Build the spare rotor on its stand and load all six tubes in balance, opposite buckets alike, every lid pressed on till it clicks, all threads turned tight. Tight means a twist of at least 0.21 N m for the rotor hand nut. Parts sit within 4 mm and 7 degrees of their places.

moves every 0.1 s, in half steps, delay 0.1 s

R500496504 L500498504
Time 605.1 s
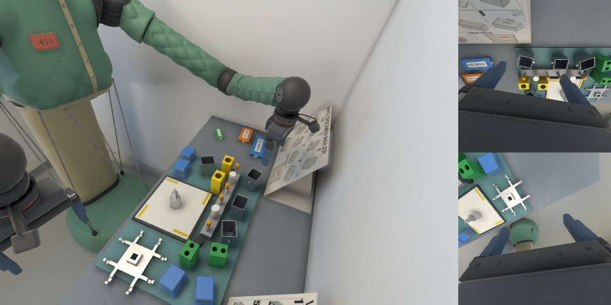C542 R428612298500600500445500417110e306572268 L548621384500600500445500417110e509615494

B500496500
B500485500
L496496500 B500472500
B500464501
B500463500
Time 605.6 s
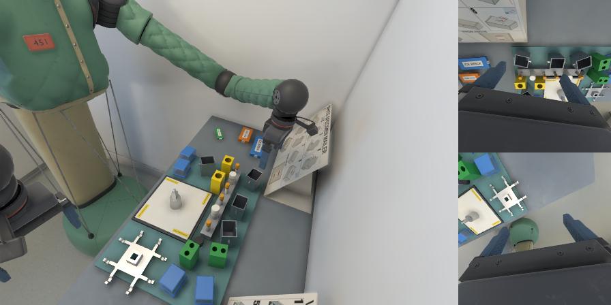C542 R423612291500600500445500417110e301572260 L543622377500600500445500417110e503615486

B500469500
B500483499
hold
hold
hold
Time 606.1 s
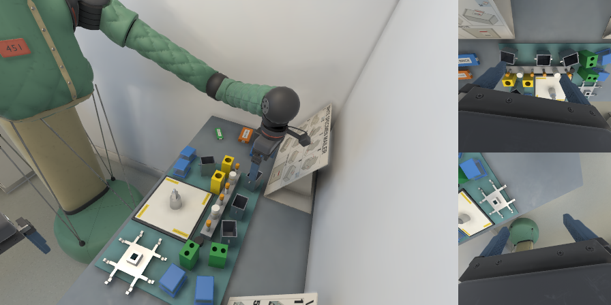C542 R418612284500600500445500417110e298573253 L539621370500600500445500417110e499615481

hold
hold
hold
hold
R500496504
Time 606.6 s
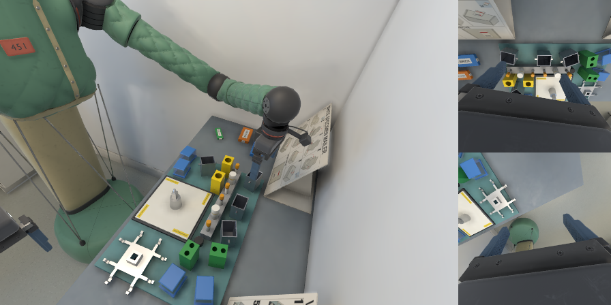C542 R417612283500600500444500417110e296572253 L538621368500600501444501417110e499615479

hold
hold
R505498510500498500460 L498486500e505486486
R515502517500496500460 L498470496e513472485
R531520535500492500460 L501444490e523448484
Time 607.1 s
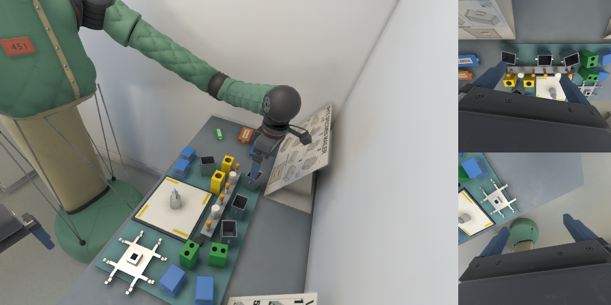C542 R419612285500600500446500416097e298573253 L538619369500600500445500417110e500612479

R548540552500490500460 L503424488e532428483
R561570565500488500472 L505404486e534414479
R564594570498486500500 L505398486e532408477
R564610572498484500500 L503394484e530402474
R564614572500484498500 L501392484e526400472
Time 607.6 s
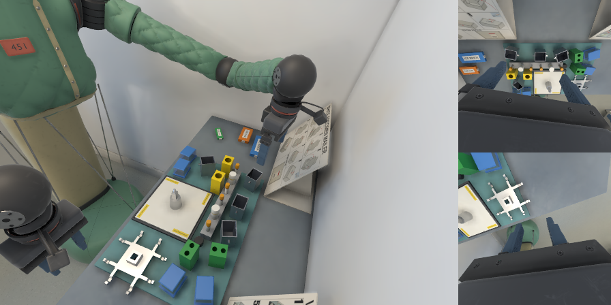C542 R432629298499600500454499411048e312582254 L540599365500600500445500417110e507596477

R564618574500486498500 L502390482e521402470
R561614567500486498500 L503394482e515408469
R551610558500488500500 L503392482e513402467
R540596546498492498500 L503394484e509402469
R524570528498494498500 L502390482e506384472
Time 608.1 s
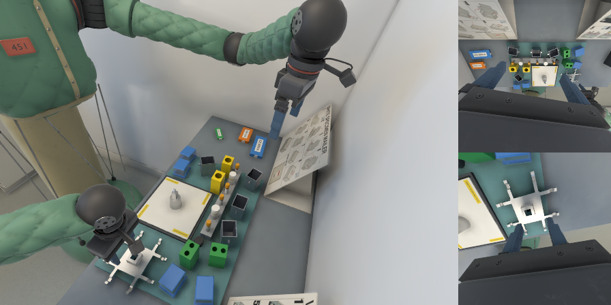C542 R447659315499600500465500406048e332598261 L541572360500600501444500417110e512570473

R509542513e519522512 L500394482e502374480
R500516504e511512509 L501392484e496366482
R500502502 L501390484e488366477
L501400484e482382470
L503414486e478398470
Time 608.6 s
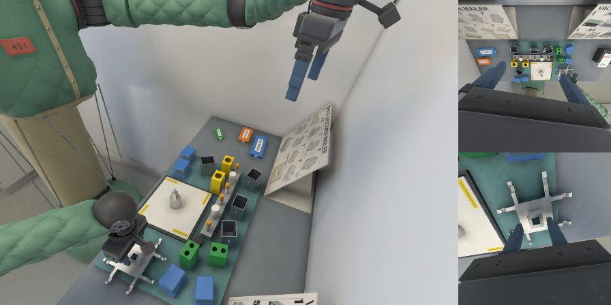C542 R450668317500600500467500406048e336604263 L542546355500600501445501417110e512537471

L503436490e480426472
L502456496498500500500e486456477
L500482500e494486479
hold
L498498504
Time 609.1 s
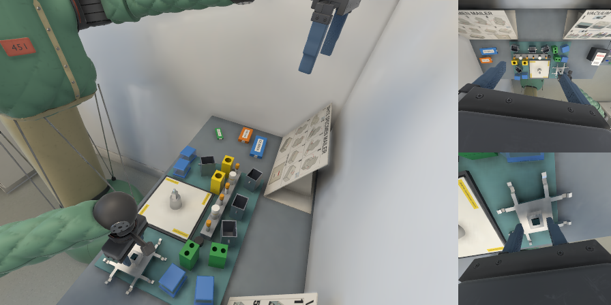C542 R450667317500600500467500406048e336604263 L542534352500600500445500417110e509519469

hold
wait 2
R498496504
R498494504 L496496504
hold
hold
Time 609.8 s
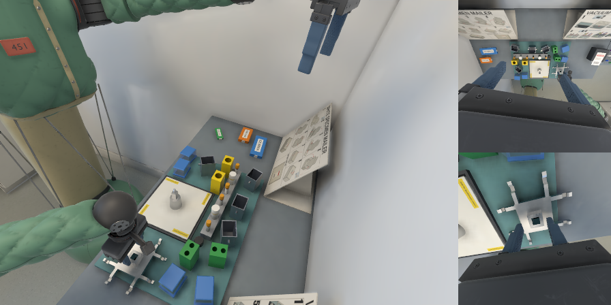C542 R450667317500600500467500406048e335604263 L542534352500600500444500417110e509519469

L498496504
hold
R500502500
R500516498
R500524498
R498520500
R498516502
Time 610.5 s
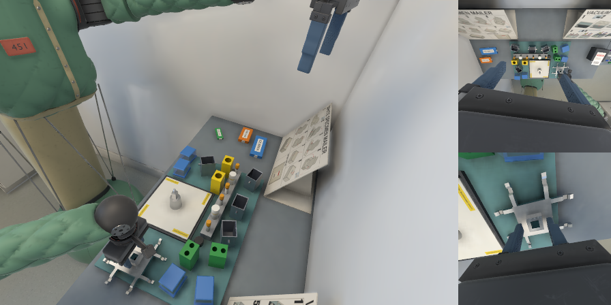C542 R450671317500600500467500406048e335605264 L542534352500600500445500417110e509519469

R498524502
R500526502
R500516502
hold
hold
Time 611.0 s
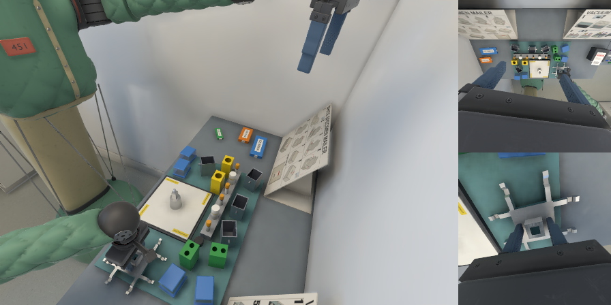C542 R450676317500600500467500406048e335607265 L542534352500600500445500417110e509519469

R498496502500500500475
hold
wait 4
R500496502
R501486506
R505470512
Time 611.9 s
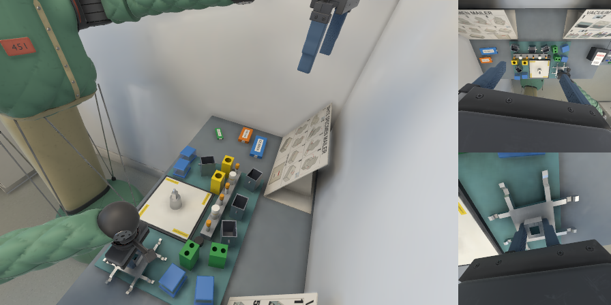C542 R450676317500600500467500406032e335607265 L542534352500600500445500417110e509519469

R513438533
R523408558500502500500
R535388587
R543386604
R549404614
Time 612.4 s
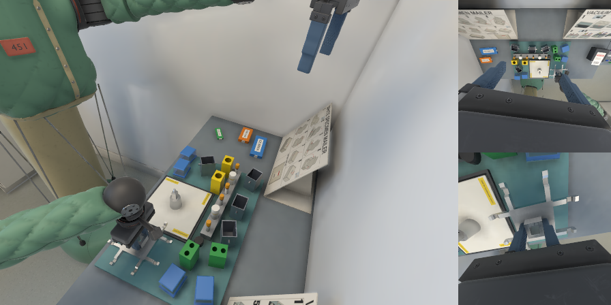C542 R454660327500600500466500406032e344603265 L542533352500600500445500417110e509519469

R547432614
R547462612500502500500
R545482610
R537492591
R528494575e562520545
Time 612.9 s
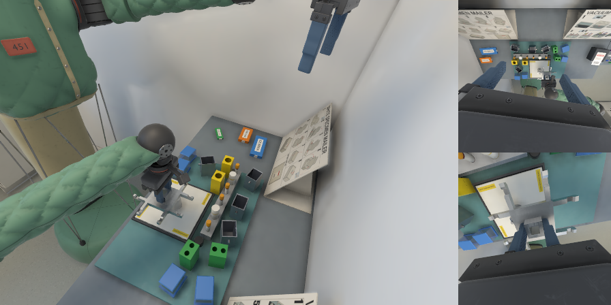C542 R466646355500600500465499406032e370603275 L542534353500600500444500417110e509519469

R516502546
R506510523
R500508504
hold
hold
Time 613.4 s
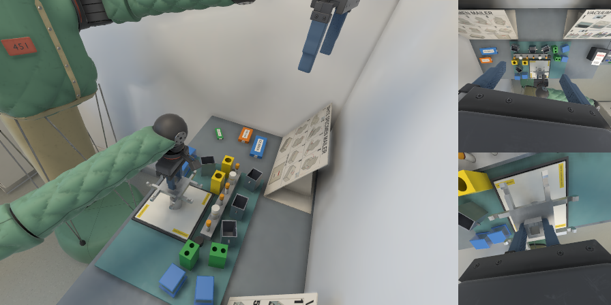C542 R471647366500600500465500406032e379606282 L542534353500600500444500417110e509519469

hold
hold
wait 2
R496496498
hold
hold
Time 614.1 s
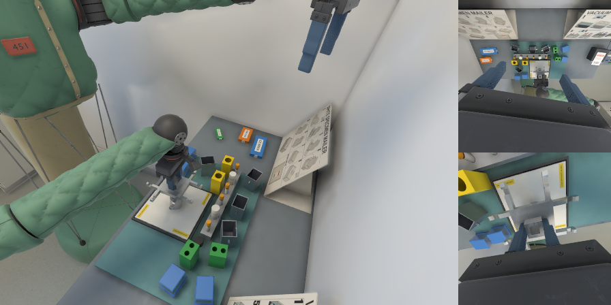C542 R471648366500600500465500406032e378606282 L542534353500600500445500417110e509519469

hold
R496504500
R496512500
R494516499
R496516500
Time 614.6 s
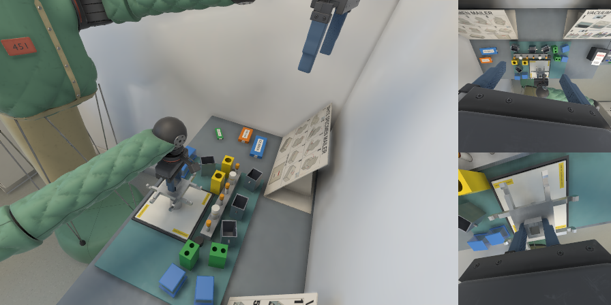C542 R470650366500600500465500406032e378607282 L542534353500600500445500417110e509519469

R498518500
R498522500
R498526500
R498530500
R498530500
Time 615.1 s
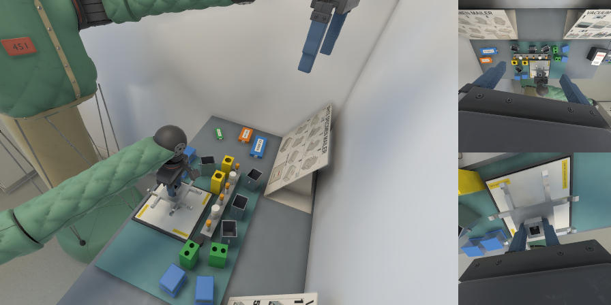C542 R471658366500600500465500406032e377610283 L542534353500600500445500417110e509519469

R496528500
R496516500
hold
hold
R498496500
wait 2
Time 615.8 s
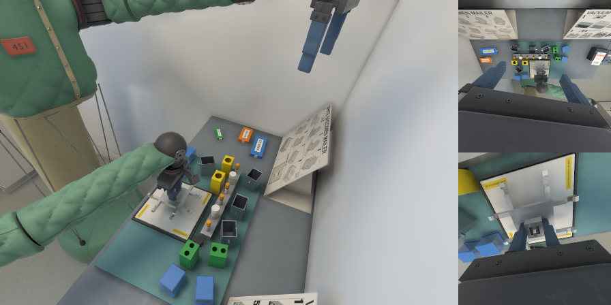C542 R470662366500600500465500406032e376612283 L542534353500600500445500417110e509519469

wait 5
R498496500500500500512
hold
hold
R496498500
R496496500
R496486500
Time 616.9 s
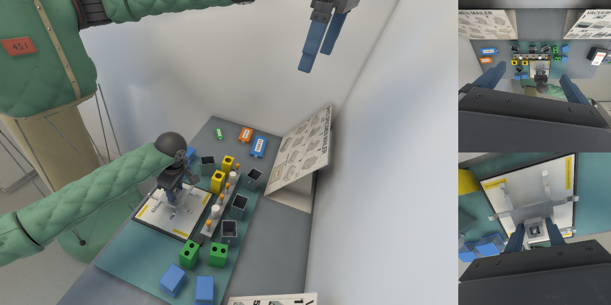C542 R470662366500600500465500406044e376612283 L542534353500600500445500417110e509519469

R498470500500502500500
R500454498
R505446492500508500500
R516460473500524500500
R530478450500542500500
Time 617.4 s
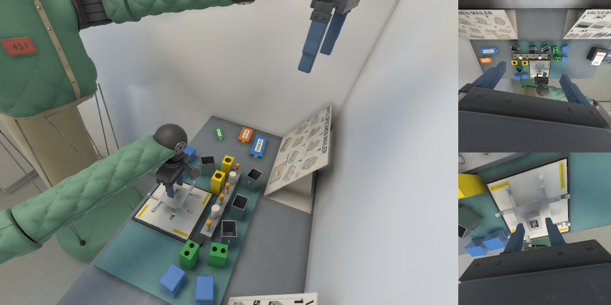C542 R472652363500600500458500409044e377607282 L542534353500600500444500417110e509519469

R548494426500564500500
R562498407500582500500e501512508
R569498397500588500500e507514513
R569500399500588498500e513512513
R559508413498576498500e515512515
